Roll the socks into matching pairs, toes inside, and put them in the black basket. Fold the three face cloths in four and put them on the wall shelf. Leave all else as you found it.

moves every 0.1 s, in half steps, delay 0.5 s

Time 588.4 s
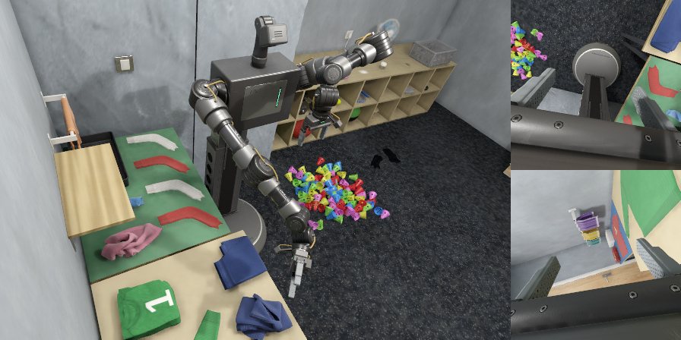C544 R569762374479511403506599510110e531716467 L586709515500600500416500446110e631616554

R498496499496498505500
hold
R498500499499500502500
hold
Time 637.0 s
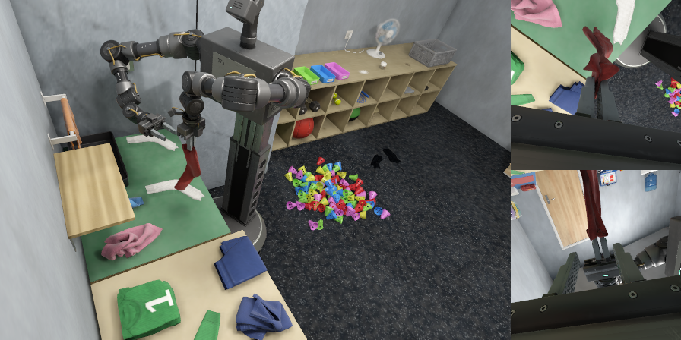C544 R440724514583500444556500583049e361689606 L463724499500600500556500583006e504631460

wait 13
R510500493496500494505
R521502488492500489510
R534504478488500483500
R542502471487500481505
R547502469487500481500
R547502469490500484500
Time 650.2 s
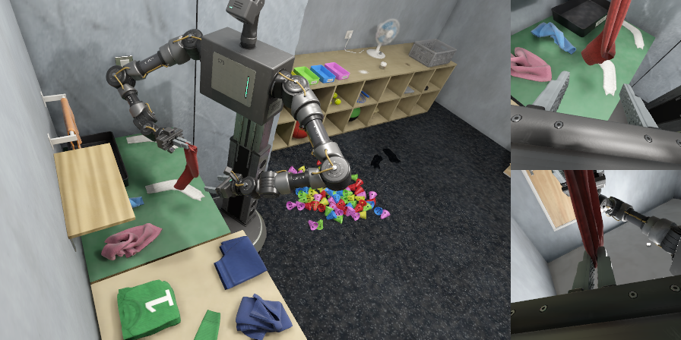C544 R461722501581479445556500583006e370708587 L488754479428548549556500583073e593685444

L499512502
hold
L500500500
hold
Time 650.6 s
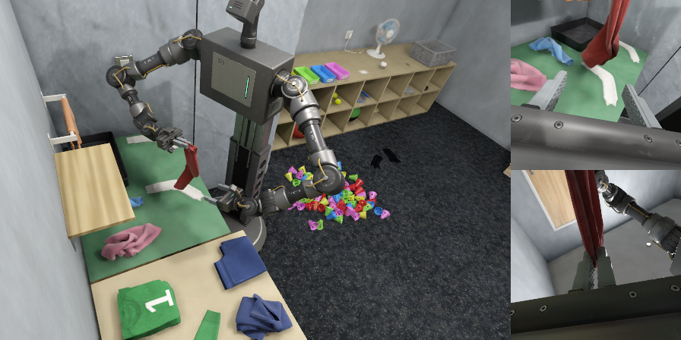C544 R461722501581479445556500583006e370708587 L489765479421529554557500582080e592698449

hold
hold
hold
hold
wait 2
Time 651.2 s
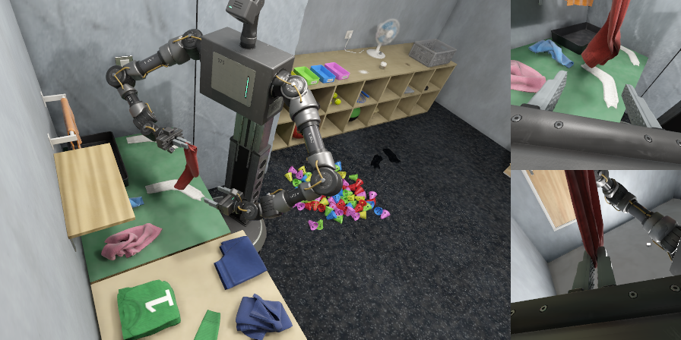C544 R461722501581479445556500583006e370708587 L489767479420526554556500583080e592702450

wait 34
L498502504501498503500
L494504508502496505500
L490510517502490510500
L485514524503486512500
L481518531506480516500
L477518536507476519500
L477520540508474521500
L474522541508472521500
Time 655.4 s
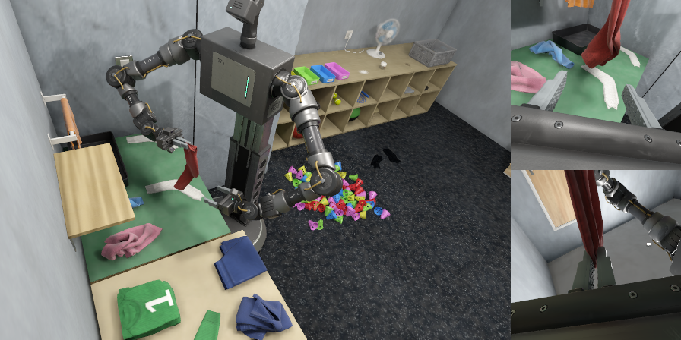C544 R461722501581479445556500583006e370708587 L488768479419524553555500584080e592703451

L473522543509470524500e487580565
L473520543509470524500
L476518542509470524500
L478516538509470524500
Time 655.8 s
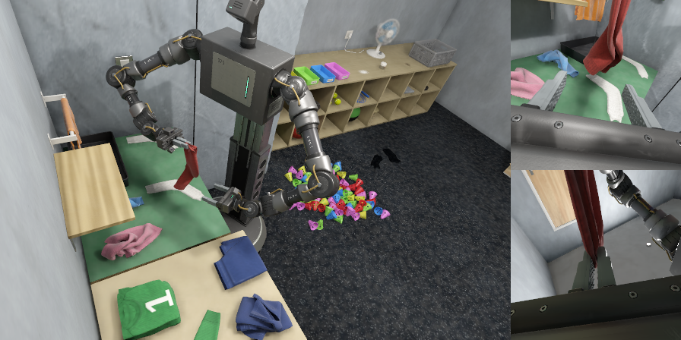C544 R461722501581479445556500583006e370708587 L484771485411514543544503590080e592713457

L479512535508472521500
L478508529504472520500
L472504522500472520500
L465504519500470520500
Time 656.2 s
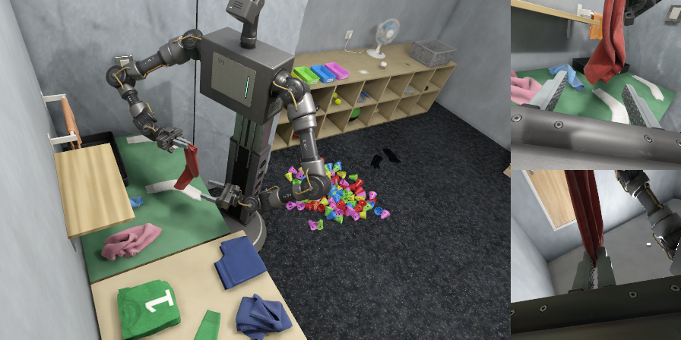C544 R461722501581479445556500583006e370708587 L479775493403497526525503597080e590728469

L459502516499468522500
L457502513500468520500
L457502511499470517500
L462500506497472516500
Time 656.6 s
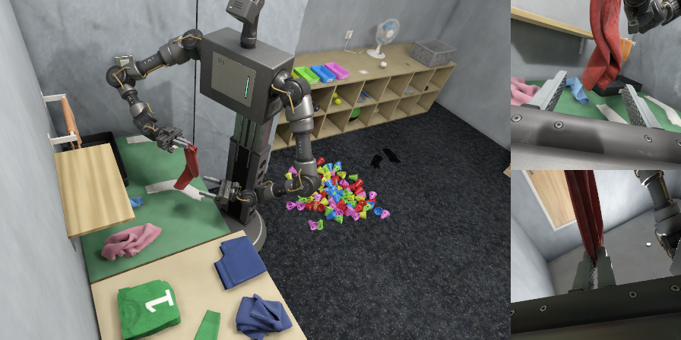C544 R461722501581479445556500583006e370708587 L475778500402482506506501600080e586742486

L470500504499480513500
L479500503500486509500
hold
L497500501
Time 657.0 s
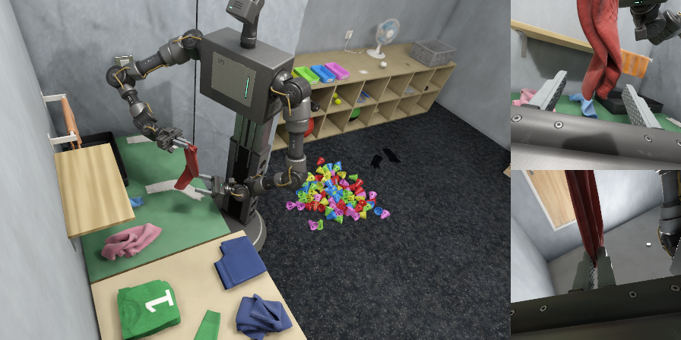C544 R461722501581479445556500583006e370708587 L467778503406468486485501599080e576753505

hold
hold
hold
hold
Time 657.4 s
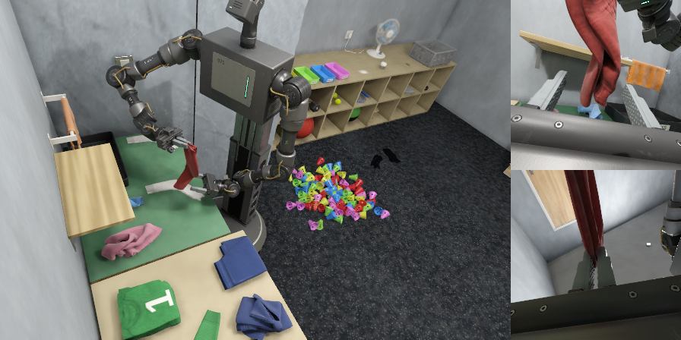C544 R461722501581479445556500583006e370708587 L461778504413459473471500596080e565757520

hold
hold
hold
hold
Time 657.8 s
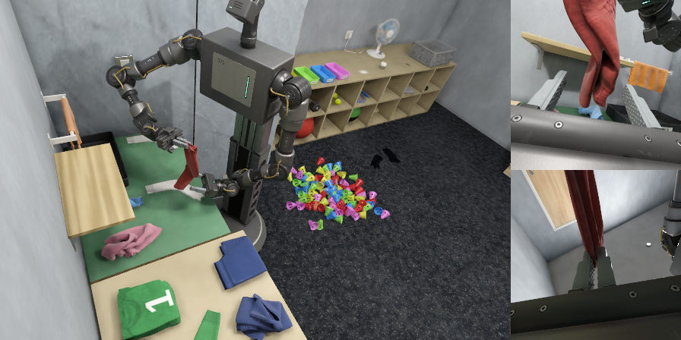C544 R461722501581479445556500583006e370708587 L460778504413459472470500595080e564757521

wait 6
L493500497500500500496
L481498493500500500492
L467496489
L456496486500500500490
L452496484
L452494484500500500497
L461496489
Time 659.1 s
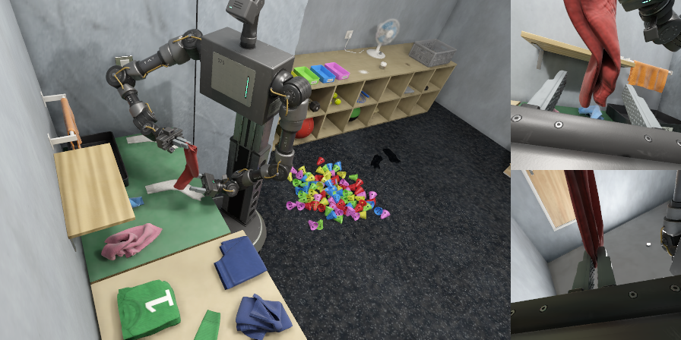C544 R461722501581479445556500583006e370708587 L460778504413459472470500595080e564757521

L471496491
L486500496
hold
hold
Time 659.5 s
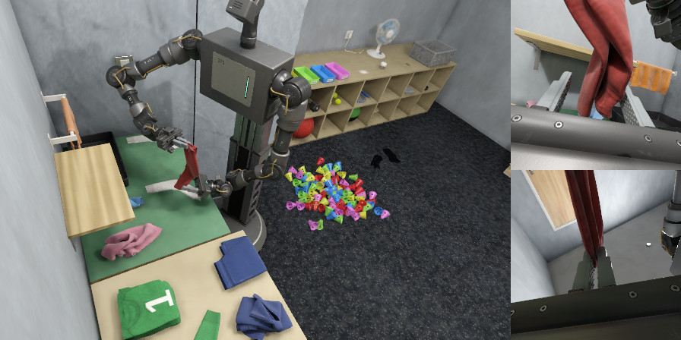C544 R461722501581479445556500583006e370708587 L451778501413459472470500595065e557757520

hold
hold
hold
hold
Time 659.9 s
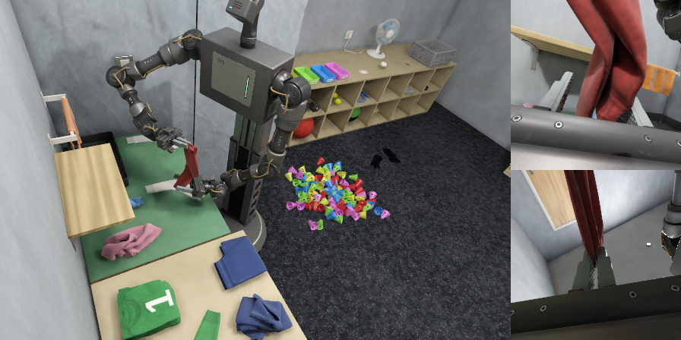C544 R461722501581479445556500583006e370708587 L446777500413459472470500595065e551757520

L500500500500500500460
L500500500500500500460
L500500500500500500460
L500498500500500500460
L500498500500500500460
L500500500500500500471
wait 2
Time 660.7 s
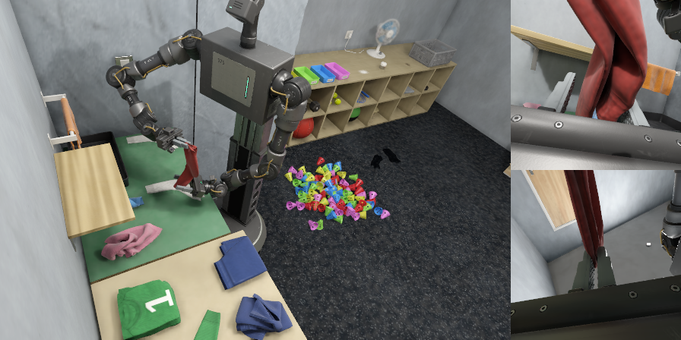C544 R461722501581479445556500583006e370708587 L446777500413459472470500595051e551757520

hold
hold
hold
hold
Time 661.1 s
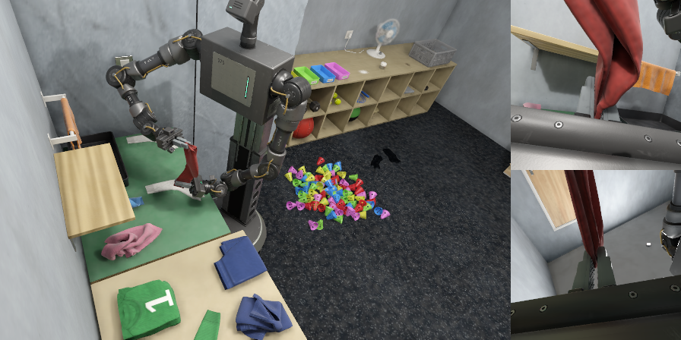C544 R461722501581479445556500583006e370708587 L446777500413459472470500595004e551757520

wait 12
L502500501498502499500
R500500500502500501500 L502502501499504497500
R500502500 L502502501500510496500
R500504500503500504500 L501504503499514493500
R500508500503500504500 L503506504498520490500
R501508498502500505500e496488494 L504506506499524488500e523488436
R501508498504500506500 L506508505499528488500
R501508498504500506500 L506510507498530486500
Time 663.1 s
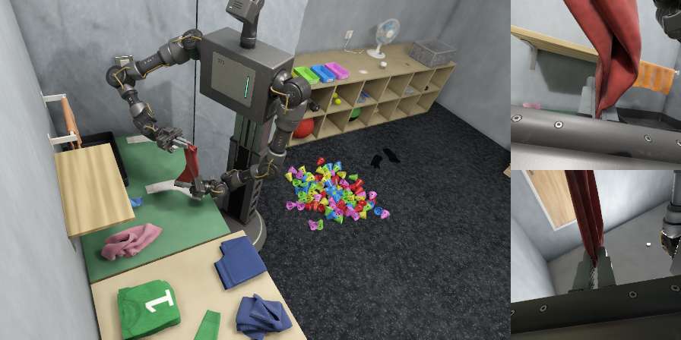C544 R461722501581479445556500583006e370708587 L446777500413459473470501595004e552756519

R500510500504500506500 L506510507496532485500
R500510500504500506500 L507510510497534483500
R500510500506500507500 L509510509497536483500
R500510500506500507500 L509510509497536483500
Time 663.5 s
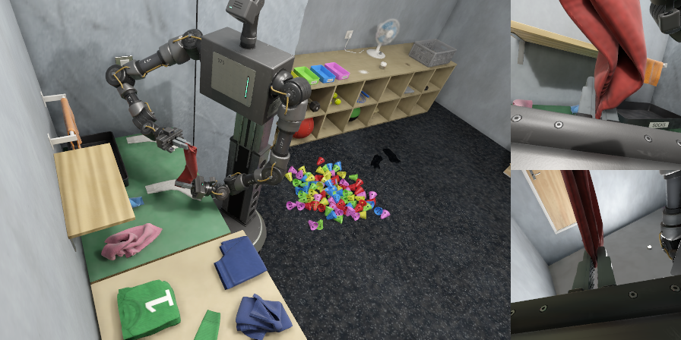C544 R461724501582482445556500583006e370707587 L447778501408465485483502598004e556755510

R500510500506500507500 L509510509497536483500
R500510500504500506500 L509510509499536484500
R499510502504500506500 L510510507499534484500
R500510500504500506500 L510510507498532486500
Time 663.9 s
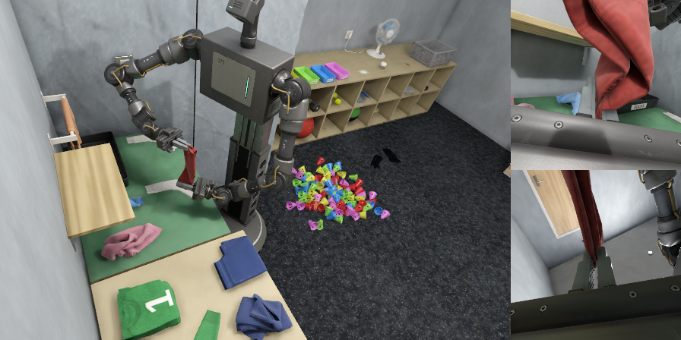C544 R461725500582486444556501583006e369705586 L448780502404473502501505600004e561751495

R500508500505500504500 L510510507496530485500
R502508501505500504500 L508508506497526488500
R500506500 L508506506498522490500
R500504500503500504500 L507506503499518493500
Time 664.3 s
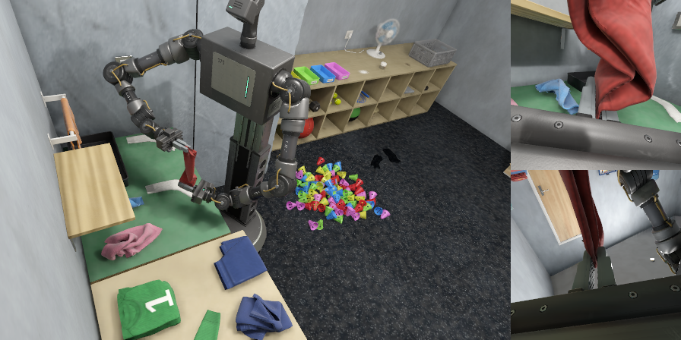C544 R461728500583493444556500583006e368704586 L450782504405486528528505596004e561744481

R500504500 L505504503499514493500
R499502502501500503500 L504502502500510496500
hold
hold
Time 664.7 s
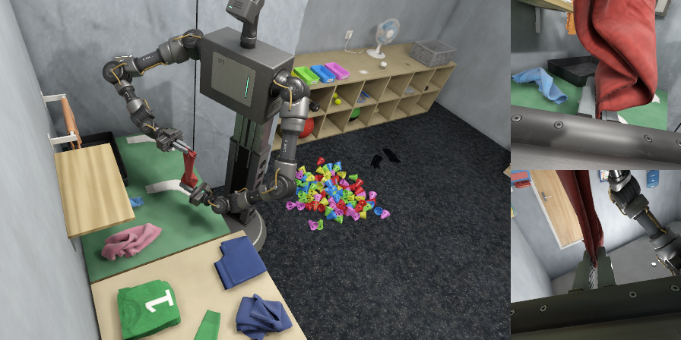C544 R461729500583497444556500583006e368703585 L452784505412495547547502588004e558737472

hold
hold
hold
hold
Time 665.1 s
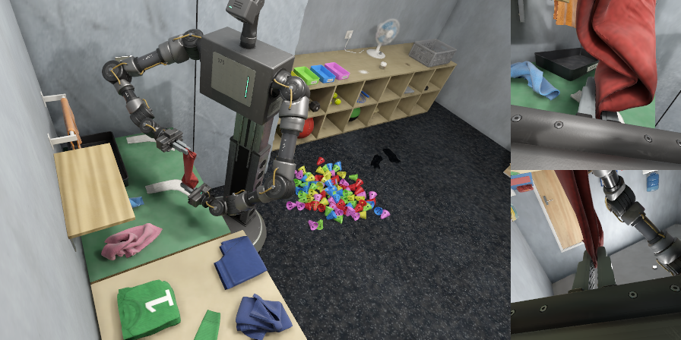C544 R461730500583500444556500583006e368702585 L453785505417499555555500583004e556734468

hold
hold
hold
hold
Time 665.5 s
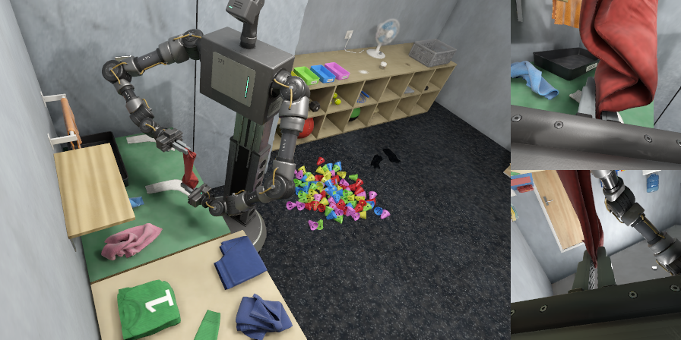C544 R461730500583500444556500583006e367702585 L453785505417499556556500583004e556734468

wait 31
R501500498513500491500
R501500498526500481500 L501500503
R502500501539500474500 L502500505
R502500501542500471500
R500498500548500467500 L504498506
R500500500553500463500e500500500
R499500502558500461500 L504496506
R500500500561498458500 L504496506
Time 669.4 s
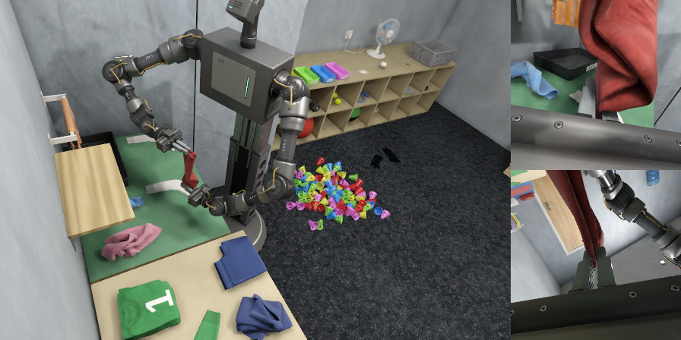C544 R461730500583500444556490582006e368702585 L453785506417499556556500583004e556734468

R500500500564500457500 L504496506
R500500500564500457500 L503496504
R500500500564500457500 L503494504
R500500500565500455500 L502494505e498492490
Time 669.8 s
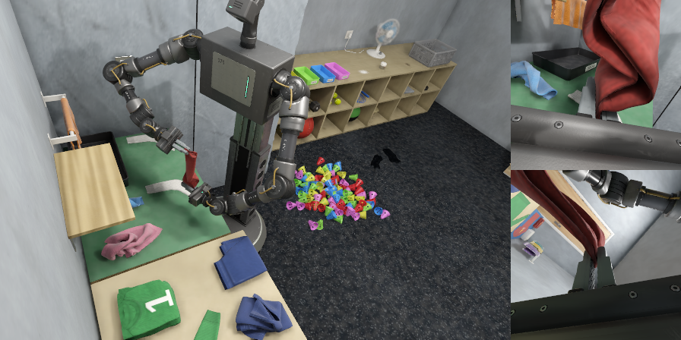C544 R461730500583500444548448570006e368703586 L453785507417499556556500583004e556734468

R500500500562500456500 L502494505e498492490
R500498500561500458500 L502492505
R500500500559500459500e501502503 L504492506
R502500501558500461500 L504492506
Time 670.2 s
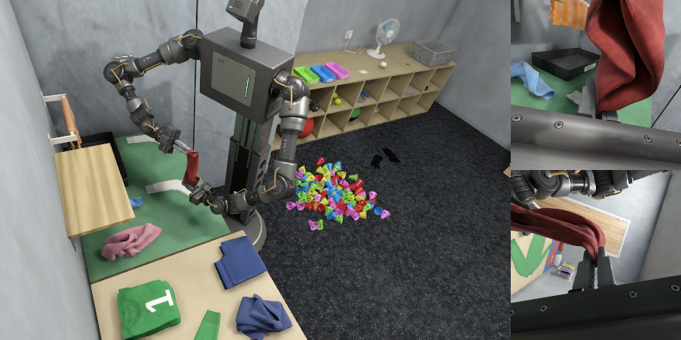C544 R461730500583500444527412539006e368704587 L454784508417499556556500583004e557734468

R502500501552500465500 L504492506
R500498500548500467500 L504492506
R500498500541500473500 L504492506
R500500500535500477500 L503494504
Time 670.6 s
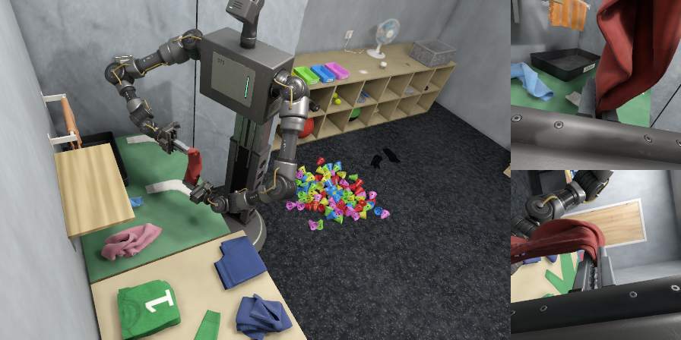C544 R461730500583500444498400497006e369706588 L454783509417499556556500583004e557733467

R500500500520500485500
hold
R500500500501500498500
hold
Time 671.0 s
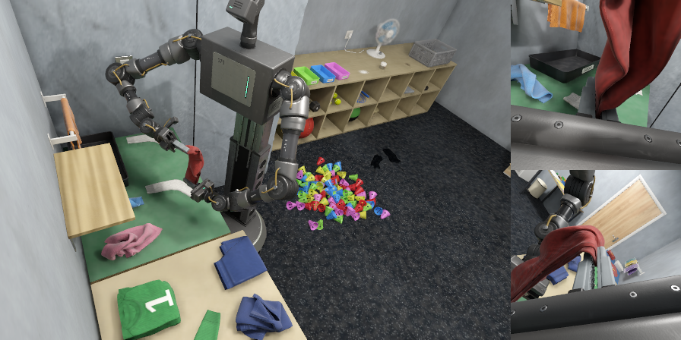C544 R461730500583500444475410463006e369707589 L455781510417499556556500583004e558732466

hold
hold
hold
hold
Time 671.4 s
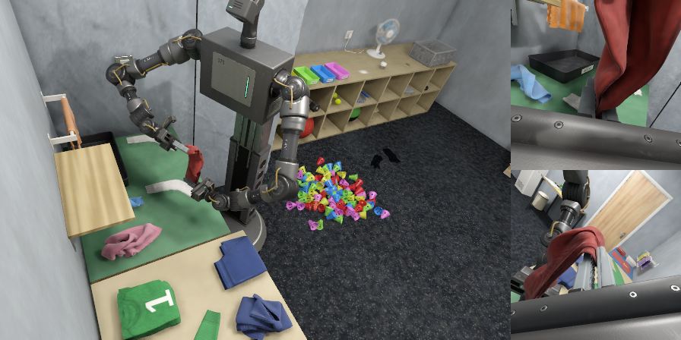C544 R461730500583500444468418453006e369707590 L455781510417499556556500583004e559732466

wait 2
R502498501516500490500 L502496501
R502498501529500480500 L501492503
R500500500541500473500e500500500 L501490503
R500500500546500468500 L501490503
R500498500552500465500 L502490501
R500500500555500462500 L500488500
R500500500559500459500 L500488500
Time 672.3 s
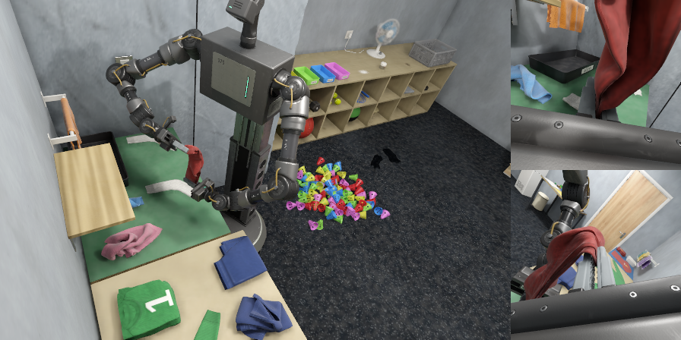C544 R461730500583500444466420451006e370708590 L455780510417499556556500583004e559732466

R500500500562500456500e501504503 L498486499
R500498500567500456500 L500486500
R500498500570500453500 L500486500
R500500500571500452500 L502484501
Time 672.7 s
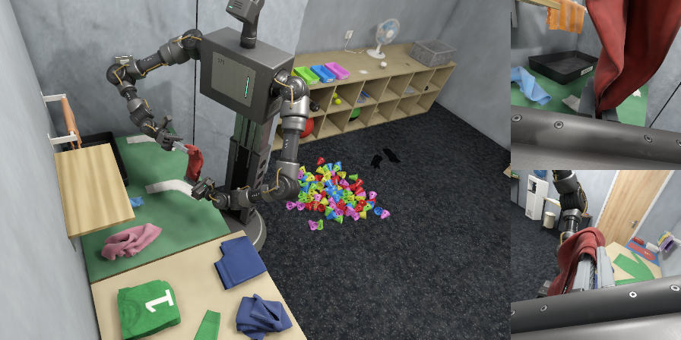C544 R461730500583500444454442432005e370708590 L456779511417499556556500583004e560731465

R502500501572500450500 L501484503
R502500501575500449500e503506504 L501482503
R500500500575500449500 L500484500
R500500500574500451500 L497484496
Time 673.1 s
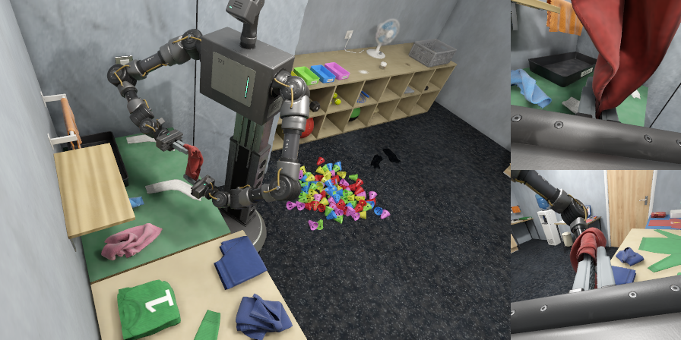C544 R461730500583500444444496417005e370709591 L455776511417499556556500583004e560730463

R500500500572500450500 L495486496
R500498500572500450500 L494486493
R500500500571500452500e503504504 L494488493
R500500500570500453500 L496488494
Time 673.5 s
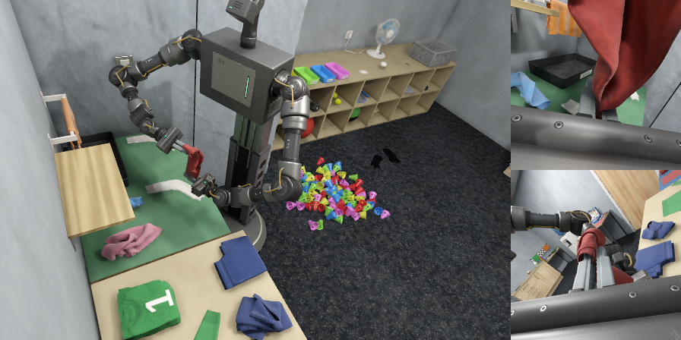C544 R461730500583500444453553430005e371711592 L456773511417499556556500583004e561728462

R500500500565500455500 L499490497
R500500500562500456500 L502492501
R500498500559500459500e501504503 L504492506
R502500501554500464500 L503492508
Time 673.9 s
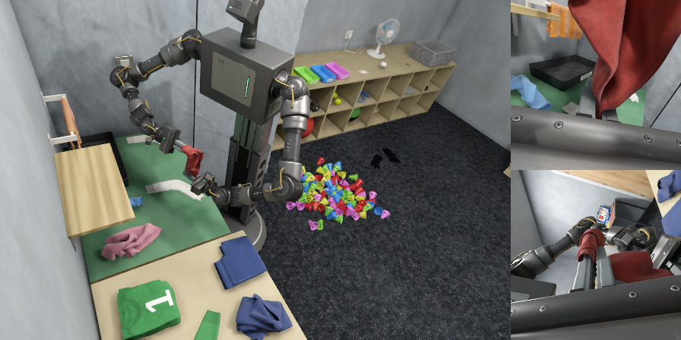C544 R461730500583500444478592467005e372713593 L455770510417499556556500583004e562727460

R500500500548500467500 L504492506
R500500500536500475500 L502492505
R503498499525500483500e516526512 L503494504
R504498500519500487500e546566528
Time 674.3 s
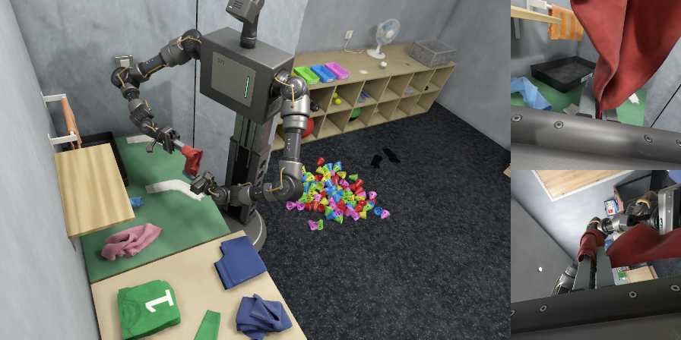C544 R461730500583500444508599512005e373714594 L454768509417499556556500583004e562726460

R503498499517500488500e580598537 L502498501
R496500503513500491500e572582531
L501498503
hold
